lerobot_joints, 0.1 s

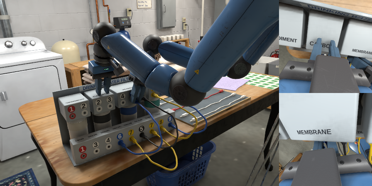R joints -30 25 87 8 -93 55, 558 95 171, 22 28 -93, -35 -87 -34, 14. L joints 0 28 95 7 -103 -19, 639 188 226, 32 -12 -94, -37 -93 0, 22. Torso joints 698. Base. Camera 44 728 485, 58 -74 -33, -80 -60 -5
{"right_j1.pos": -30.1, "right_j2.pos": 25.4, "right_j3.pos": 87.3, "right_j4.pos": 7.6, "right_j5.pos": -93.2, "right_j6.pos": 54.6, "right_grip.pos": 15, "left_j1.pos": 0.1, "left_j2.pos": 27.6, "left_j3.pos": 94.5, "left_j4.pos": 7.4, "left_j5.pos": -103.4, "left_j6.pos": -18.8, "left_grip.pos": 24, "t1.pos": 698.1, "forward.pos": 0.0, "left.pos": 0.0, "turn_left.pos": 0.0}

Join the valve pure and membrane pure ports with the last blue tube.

{"right_j1.pos": -30.0, "right_j2.pos": 25.5, "right_j3.pos": 87.2, "right_j4.pos": 8.4, "right_j5.pos": -93.9, "right_j6.pos": 54.4, "right_grip.pos": 31, "left_j1.pos": 0.0, "left_j2.pos": 27.7, "left_j3.pos": 94.4, "left_j4.pos": 7.4, "left_j5.pos": -103.3, "left_j6.pos": -18.8, "left_grip.pos": 24, "t1.pos": 697.5, "forward.pos": -0.4, "left.pos": 0.0, "turn_left.pos": 0.0}
